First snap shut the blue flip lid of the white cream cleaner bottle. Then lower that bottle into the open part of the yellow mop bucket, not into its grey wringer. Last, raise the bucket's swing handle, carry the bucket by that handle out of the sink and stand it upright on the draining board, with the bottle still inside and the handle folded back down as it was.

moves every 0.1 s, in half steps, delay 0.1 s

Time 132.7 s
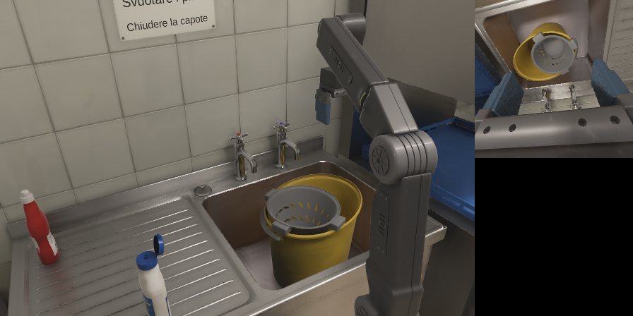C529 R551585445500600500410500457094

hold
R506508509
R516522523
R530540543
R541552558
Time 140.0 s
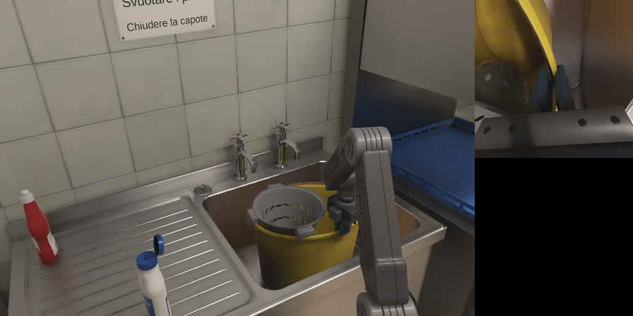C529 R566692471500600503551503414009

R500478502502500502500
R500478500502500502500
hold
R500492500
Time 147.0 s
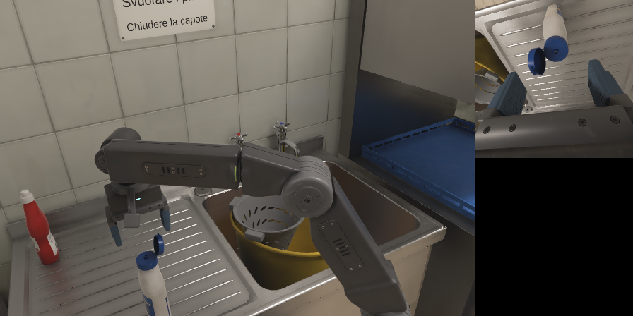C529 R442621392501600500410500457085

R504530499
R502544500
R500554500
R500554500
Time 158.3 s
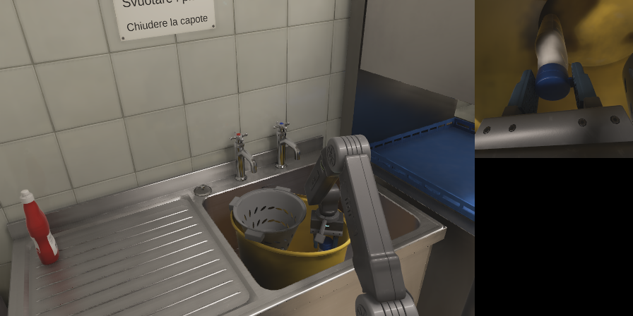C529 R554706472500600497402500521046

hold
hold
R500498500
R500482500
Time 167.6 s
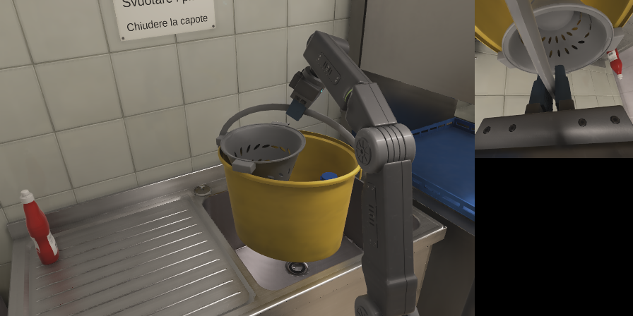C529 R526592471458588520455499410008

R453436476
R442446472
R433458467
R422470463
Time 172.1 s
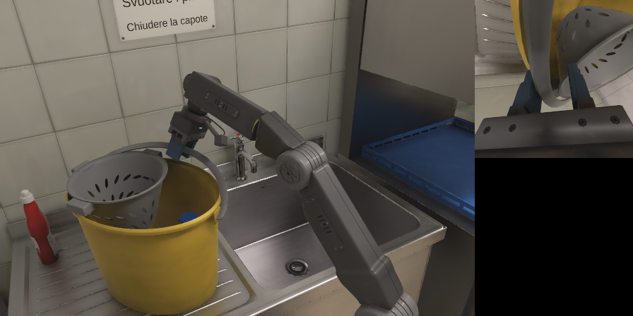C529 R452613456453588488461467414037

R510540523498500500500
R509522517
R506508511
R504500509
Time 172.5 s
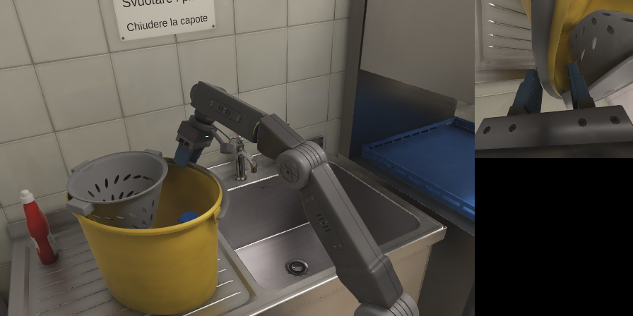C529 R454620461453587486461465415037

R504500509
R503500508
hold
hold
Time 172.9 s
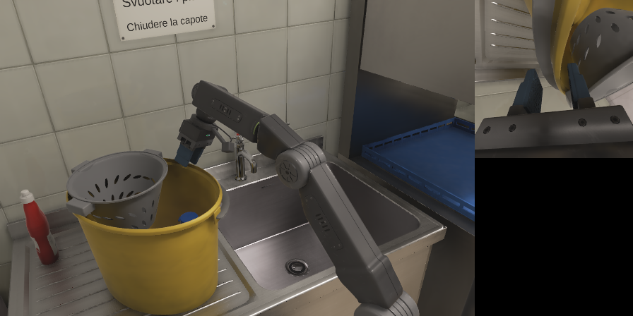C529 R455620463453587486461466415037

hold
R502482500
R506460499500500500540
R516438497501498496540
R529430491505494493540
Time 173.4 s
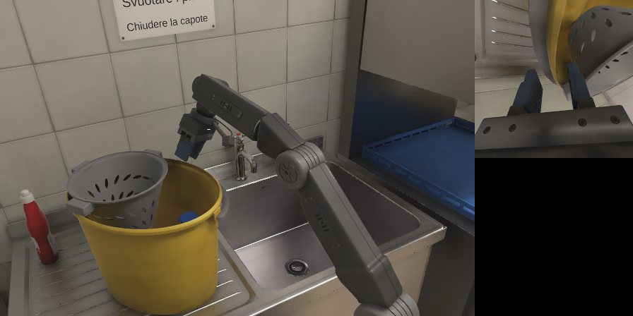C529 R456614462453587486461466414037

R549440481512490486540
R566456470517486481540
R573466465518486478535
R575470466518486476500
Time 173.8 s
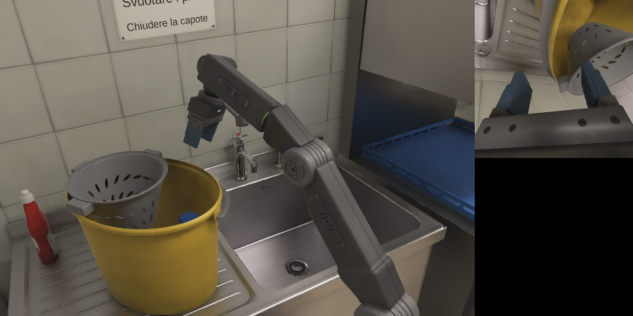C529 R467602458464593492465478409072

R570474469518486476500
R564476470517486479500
R551480477513488483500
R538486483508492488500
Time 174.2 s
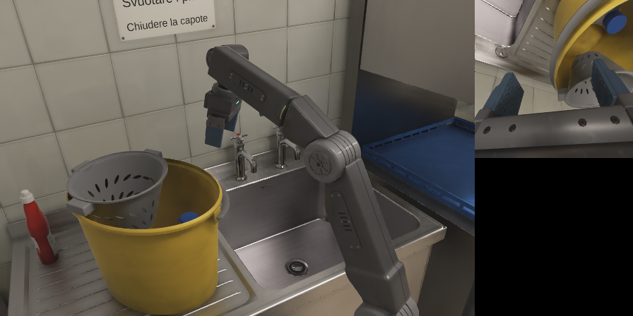C529 R482597451480598501472496404094

R519494493
R506498497502500498500
R500500500
hold
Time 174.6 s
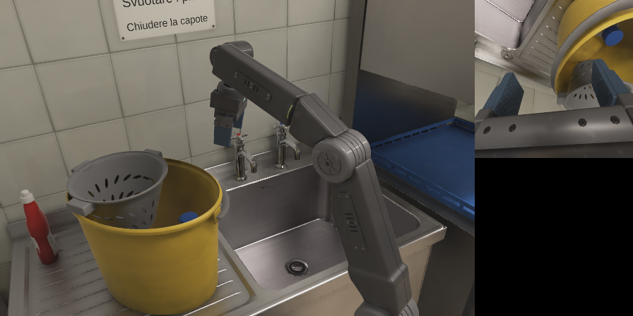C529 R485596450484599504474500403094

hold
hold
hold
hold
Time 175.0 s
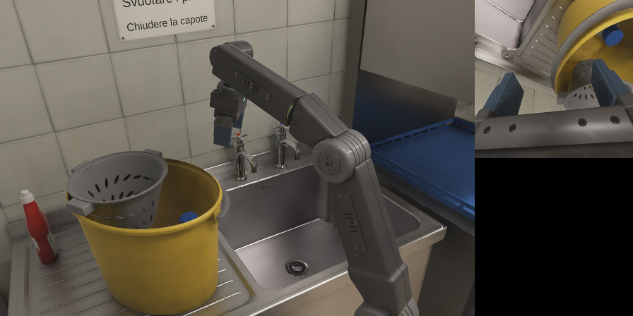C529 R485596450484599504474500403094

hold
hold
hold
hold
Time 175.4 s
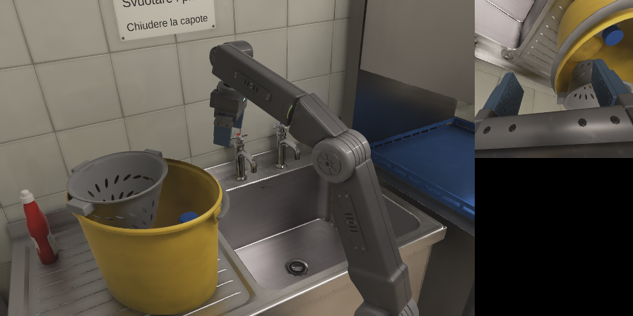C529 R485596450484599504474500403094

done
